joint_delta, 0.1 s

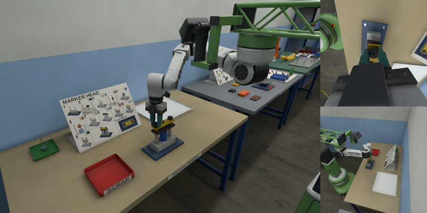R joints 6 101 -108 134 85 -69 12, 594 303 976, 0 0 -100, 91 42 0, 27. Torso joints 461. Base. Camera -75 765 1484, 72 -52 -45, -59 -81 0

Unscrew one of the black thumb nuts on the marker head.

R497510493501503512212473 B500500500
